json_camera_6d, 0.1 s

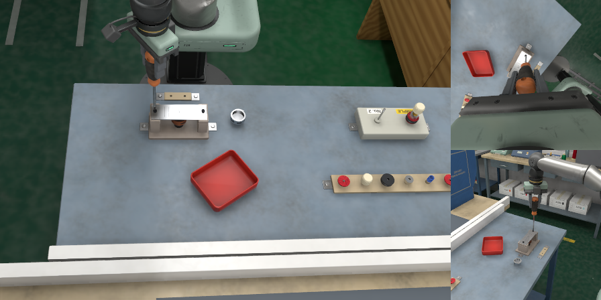R -153 -178 1073, -10 51 85, -64 -69 34, 33. Base. Camera 1067, 10 -52 -85
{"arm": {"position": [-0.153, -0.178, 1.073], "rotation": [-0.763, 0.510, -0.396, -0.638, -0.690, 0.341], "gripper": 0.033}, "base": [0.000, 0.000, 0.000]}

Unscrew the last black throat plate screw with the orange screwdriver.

{"arm": {"position": [-0.153, -0.179, 1.073], "rotation": [-0.965, 0.161, -0.207, -0.244, -0.841, 0.482], "gripper": 0.000}, "base": [0.000, 0.000, 0.000]}
